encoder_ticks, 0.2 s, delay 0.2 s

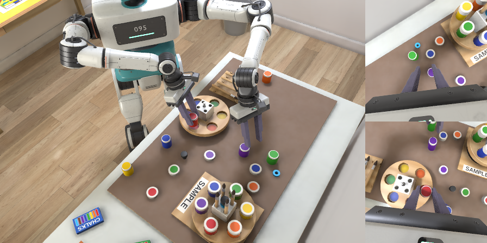R joints 110 1 -106 88 -81 60 -143, 467 122 867, 23 25 -94, 75 -66 1, 39. L joints 108 41 -113 78 -89 71 -128, 626 308 865, 31 9 -95, 27 -96 0, 39. Torso joints 246. Base. Camera 1188 -25 1790, -61 9 -79, 22 97 -6
3303,2063,845,3044,1129,2736,418,39,3282,2517,766,2937,1030,2857,597,39,246,0,0,2048

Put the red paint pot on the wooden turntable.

3292,2056,841,3046,1121,2728,418,0,3181,2487,800,2732,1018,2706,355,39,246,0,0,2048
